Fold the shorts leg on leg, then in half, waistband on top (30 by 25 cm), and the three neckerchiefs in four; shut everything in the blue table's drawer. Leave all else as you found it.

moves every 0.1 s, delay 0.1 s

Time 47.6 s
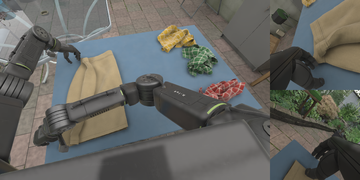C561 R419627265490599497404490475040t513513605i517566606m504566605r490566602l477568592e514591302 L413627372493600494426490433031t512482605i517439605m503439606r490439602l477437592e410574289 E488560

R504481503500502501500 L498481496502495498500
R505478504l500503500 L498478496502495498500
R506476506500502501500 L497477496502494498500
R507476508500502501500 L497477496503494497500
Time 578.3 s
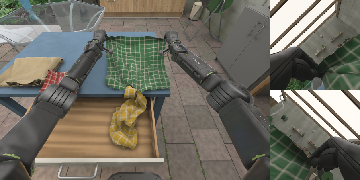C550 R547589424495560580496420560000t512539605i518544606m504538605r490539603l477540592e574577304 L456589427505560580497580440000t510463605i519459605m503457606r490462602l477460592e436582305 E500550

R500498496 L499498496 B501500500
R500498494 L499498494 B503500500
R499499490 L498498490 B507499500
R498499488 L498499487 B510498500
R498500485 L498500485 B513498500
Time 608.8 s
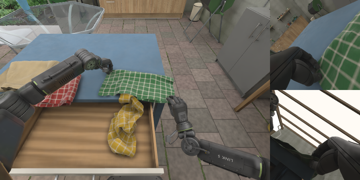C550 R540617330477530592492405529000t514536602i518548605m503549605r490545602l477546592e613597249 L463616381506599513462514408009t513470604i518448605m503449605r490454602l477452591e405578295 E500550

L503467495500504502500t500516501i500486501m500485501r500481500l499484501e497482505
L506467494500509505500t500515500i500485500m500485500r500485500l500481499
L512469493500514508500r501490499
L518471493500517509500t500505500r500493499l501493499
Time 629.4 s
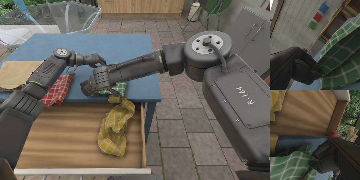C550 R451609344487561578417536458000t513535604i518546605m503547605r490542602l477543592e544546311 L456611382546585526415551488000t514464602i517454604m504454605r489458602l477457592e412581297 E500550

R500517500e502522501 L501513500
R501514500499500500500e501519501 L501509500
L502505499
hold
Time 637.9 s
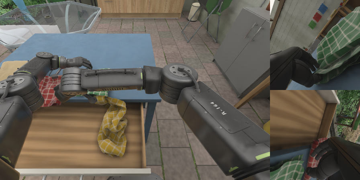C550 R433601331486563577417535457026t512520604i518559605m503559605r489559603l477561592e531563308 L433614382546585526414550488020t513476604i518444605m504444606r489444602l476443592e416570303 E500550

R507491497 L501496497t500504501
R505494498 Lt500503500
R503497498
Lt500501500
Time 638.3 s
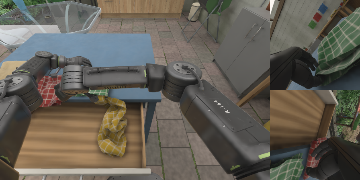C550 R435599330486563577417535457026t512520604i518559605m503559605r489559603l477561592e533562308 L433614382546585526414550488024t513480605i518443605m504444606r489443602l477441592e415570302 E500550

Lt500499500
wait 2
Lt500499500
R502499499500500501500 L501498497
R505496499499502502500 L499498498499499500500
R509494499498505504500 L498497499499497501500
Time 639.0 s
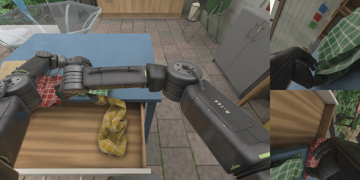C550 R435598330486563576416534457026t512520604i518559605m503559605r489559603l477561592e534562308 L433613382546585526414550488022t513478605i518443605m504444606r489443602l477441592e415570303 E500550

R513491499496507506500 L496496499498495501500
R515490499495509507500 L495494498498494501500
R517488499495510508500e519499504 L494493497498494501500
R519488499495511509500e519496504 L495493497498493501500
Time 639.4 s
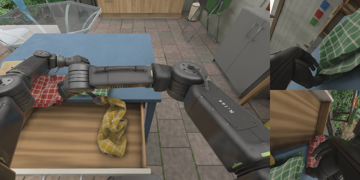C550 R440596330489566574410526464026t512520604i518559605m503559605r489559603l477561592e539563309 L431612382544586527415549482022t513478605i518443605m504444606r489443602l477441592e408568299 E500550

R522487500494512510500e523491505 L495493497497493501500e482499488
R523487500493513510500e524494504 L495492498497492501500e483500486
R525487500493513510500 L494490497497492501500
R526488500493514511500 L494489497497491501500
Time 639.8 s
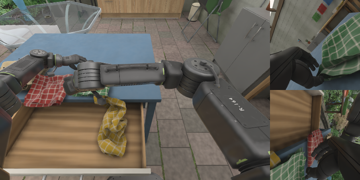C550 R447592330491570571404513475026t512520604i518559605m503559605r489559603l477561592e547561311 L429610382540588527416547472022t513478605i518443605m504444606r489443602l477441592e401567295 E500550

R528488500492515512500 L495488497497491501500
R530489500492515512500 L496487497497491501500e485496486
R532490500492516512500 L496486496497490502500e484496487
R533492500492516512500 L496486496497490502500e485494486
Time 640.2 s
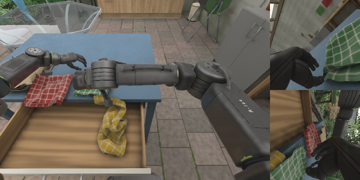C550 R456588330493575566400498492026t512520604i518559605m503559605r489559603l477561592e556565310 L426607381536589528419544462022t513478605i518443605m504444606r489443602l477441592e395565290 E500550

R534492501492516512500 L495485496497490502500e487494488
R535493501492515512500 L496485495496490501500
R537494502492515512500 L496484495496490501500
R538494502492515512500 L496485494497490501500
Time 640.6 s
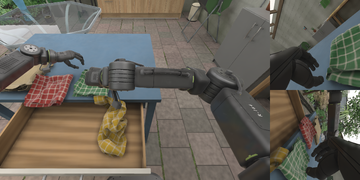C550 R468586331493580560402484511026t512520604i518559605m503559605r489559603l477561592e567570308 L425603380531591528423541451022t513478605i518443605m504444606r489443602l477441592e390563285 E500550

R539495503492516512500 L496485494497491501500
R540494503492516512500 L495486492497491501500
R541495503492516512500 L496486492497491501500
R542496503492516512500 L495486490497491502500
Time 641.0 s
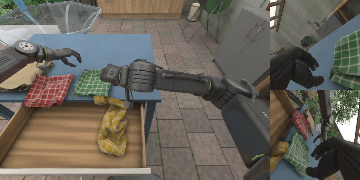C550 R481585332492584553409472530026t512520604i518559605m503559605r489559603l477561592e578574304 L422598378527592528429538441022t513478605i518443605m504444606r489443602l477441592e386559281 E500550

R542497503492516512500 L496486490497492502500
R542498503492515512500 L496486488497492501500
R542499503493514511500e535506479 L496487488497492501500
R542499503494513510500e534502478 L496487487497492501500
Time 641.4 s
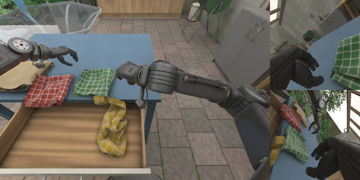C550 R494584333488587547420463548026t512520604i518559605m503559605r489559603l477561592e590578297 L420594375522594527434535433022t513478605i518443605m504444606r489443602l477441592e382555276 E500550

R542499502494512509500 L496488487497493501500
R541499502494511509500 L496488486497493501500
R540499502495511508500 L496489486497493501500
R540500502495510508500 L497489486498493501500
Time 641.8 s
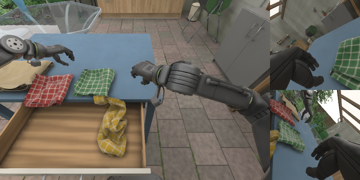C550 R508584334485589543432459561026t512520604i518559605m503559605r489559603l477561592e601578289 L419590371519595525440532427022t513478605i518443605m504444606r489443602l477441592e380552272 E500550

R539500502495510507500 L497489486498493501500
R538500502495509507500 L497490486498493501500
R536499502496509506500 L497490486498494501500
R534499502496508506500 L497491487498495501500
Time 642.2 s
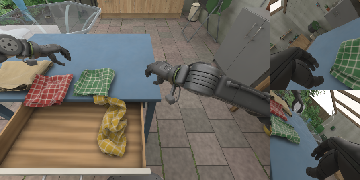C550 R520584334482590540442457570026t512520604i518559605m503559605r489559603l477561592e611576279 L417587367516596525446529421022t513478605i518443605m504444606r489443602l477441592e377550267 E500550

R532499502496508506500 L498492487498495501500
R529500501496507505500 L498493488498495501500
R527500501497506505500 L498493489498496501500
R523500501498505504500 L498494490498496500500
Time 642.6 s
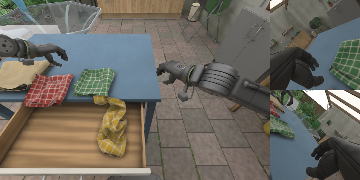C550 R530584335479590537451457576026t512520604i518559605m503559605r489559603l477561592e617574271 L416585363514596523450527418022t513478605i518443605m504444606r489443602l477441592e376549263 E500550

R516499500
R508499500499502501500 L500498496
hold
hold
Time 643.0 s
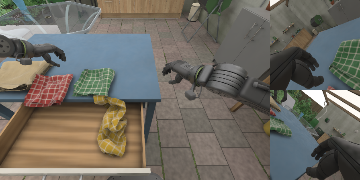C550 R534584336478590537454457578026t512520604i518559605m503559605r489559603l477561592e619572268 L416584361513597522452526416022t513478605i518443605m504444606r489443602l477441592e375549262 E500550

hold
hold
B497501500
B486505500
B472511500
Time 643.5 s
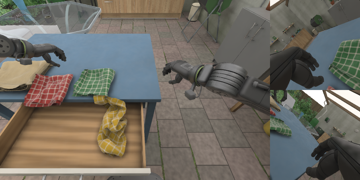C550 R533584335478591536454458578026t512520604i518559605m503559605r489559603l477561592e619572266 L416584361513597522452526416022t513478605i518443605m504444606r489443602l477441592e374549260 E500550

B459517500
L498496494501500500500 B450520500
B445521500
B446521500
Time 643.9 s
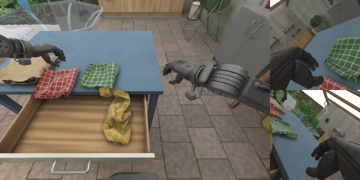C550 R534584335478590537454457578026t512520604i518559605m503559605r489559603l477561592e618572264 L416583361513597523452526416022t513478605i518443605m504444606r489443602l477441592e374549259 E500550

B452519500
B462515500
B476509500
B490504500
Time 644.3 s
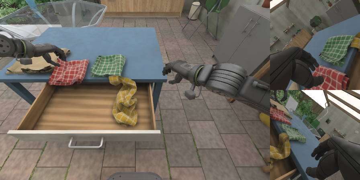C550 R534584336479590537454457578026t512520604i518559605m503559605r489559603l477561592e619572268 L416583362513596523452526417022t513478605i518443605m504444606r489443602l477441592e376549263 E500550

hold
hold
hold
hold
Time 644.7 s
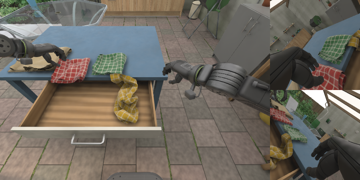C550 R533584336478591536454458578026t512520604i518559605m503559605r489559603l477561592e619572267 L416584362513597522452526416022t513478605i518443605m504444606r489443602l477441592e375549262 E500550

hold
hold
hold
R496501497498498499500t500496500i500504500m500504500r500504500l500504500
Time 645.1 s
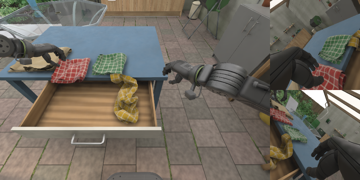C550 R534584336478590537454457578026t512520604i518559605m503559605r489559603l477561592e619572268 L416583361513597523452526416022t513478605i518443605m504444606r489443602l477441592e375549262 E500550

R491503493497496498500t500494500i500506500m500506500r500506500l500506500
R486506490495494497500
R482508488494493496500
R480511488492492496500
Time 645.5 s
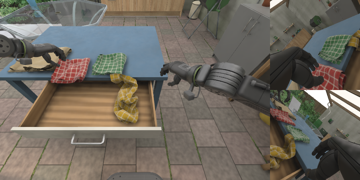C550 R530585334479592532450462578037t512515604i518564605m503564605r489564603l477566592e617573271 L416583361513597523452526416022t513478605i518443605m504444606r489443602l477441592e375549262 E500550

R478513487492491495500
R477516486491491495500
R476519485490490494500
R476522485490489494500
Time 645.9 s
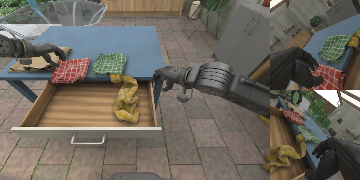C550 R523590329482596521441472575038t512514604i518565605m503565605r489565603l477566592e612576277 L416584361513597522452526416022t513478605i518443605m504444606r489443602l477441592e375549262 E500550

R476524486490488494500
R477526487489488494500
R477528487489489494500
R478529488490490494500
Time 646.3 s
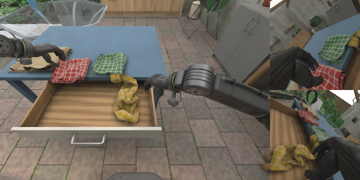C550 R515599324487599507429486569038t512514604i518565605m503565605r489565603l477566592e606579283 L416583361513597523452526416022t513478605i518443605m504444606r489443602l477441592e375549262 E500550

R479531489491491495500
R481533490492492495500
R483535491493493496500
R485537491494493496500
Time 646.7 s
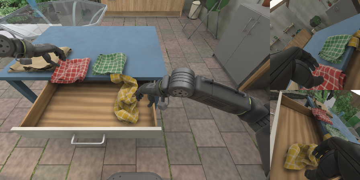C550 R508609321493600495422497562038t512514604i518565605m503565605r489565603l477566592e599584287 L416584361513597523452526416022t513478605i518443605m504444606r489443602l477441592e375549262 E500550

R486537492495494497500
R487536493495494497500
R489534494495495498500
R491530495496496498500
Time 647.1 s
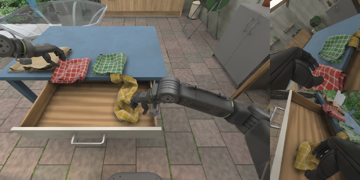C550 R504622318497599488418505557038t512514604i518565605m503565605r489565603l477566592e595589288 L416584361513597523452526416022t513478605i518443605m504444606r489443602l477441592e375549262 E500550

R493526496497496498500
R496517497
hold
hold
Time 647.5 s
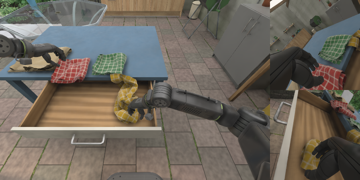C550 R501630317500599485415508553038t512514604i518565605m503565605r489565603l477566592e592592288 L416584361513597522452526416022t513478605i518443605m504444606r489443602l477441592e375549262 E500550

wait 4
R501499500
hold
hold
R502500500501499502500
R502500500502499504500
R503502500503498505500
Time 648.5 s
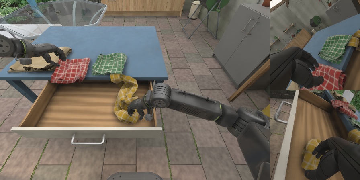C550 R501630317499599485415507552038t512514604i518565605m503565605r489565603l477566592e593592287 L416584361513597522452526416022t513478605i518443605m504444606r489443602l477441592e375549262 E500550

R503503501504497506500
R504506501505496508500e511500491
R503508502505496509500
R503511502506496509500
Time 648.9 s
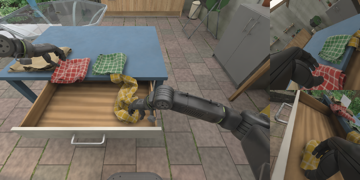C550 R502631318492599490413499549038t512514604i518565605m503565605r489565603l477566592e596592284 L416584361513597522452526416022t513478605i518443605m504444606r489443602l477441592e375549262 E500550

R503513503506496509500
R503515503506496509500
R503516503506496509500
R503517503504497507500
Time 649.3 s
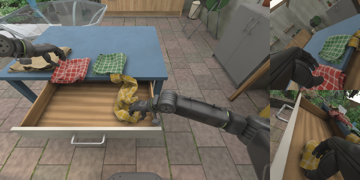C550 R502636319483598496412486545038t512514604i518565605m503565605r489565603l477566592e599594280 L416583361513597523452526416022t513478605i518443605m504444606r489443602l477441592e375549262 E500550

R502518503
R501518503
R500517502
R501512502
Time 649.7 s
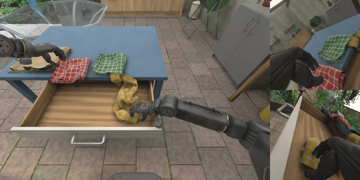C550 R502642321478598498411481542038t512514604i518565605m503565605r489565603l477566592e599596279 L416583361513597523452526416022t513478605i518443605m504444606r489443602l477441592e375549262 E500550

hold
hold
hold
hold
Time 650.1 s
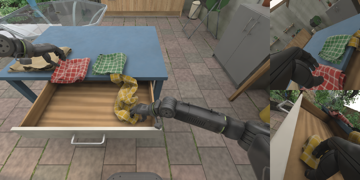C550 R503644321478598498411481543038t512514604i518565605m503565605r489565603l477566592e598596279 L416583361513597523452526416022t513478605i518443605m504444606r489443602l477441592e375549262 E500550

R499499499t500505500i500495500m500495500r500494500l500495500
R498500499
Rt500505500i500495500m500495500r500494500l500495500
R498500499t500504500i500495500m500495500r500496500l500495500
R498500499t500503500
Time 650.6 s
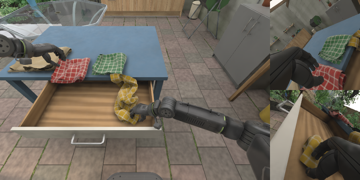C550 R502644321478598498411481542026t513520604i518558605m503558605r489558603l477560592e598597279 L416583361513597522452526416022t513478605i518443605m504444606r489443602l477441592e375549262 E500550

R498500499t500503500
R498501499t500503500i500498500r500495500l500495500
Rt500501500i500499500r500499500l501500500
R499501499t500503500i500498500m500499500r500497499l500497500
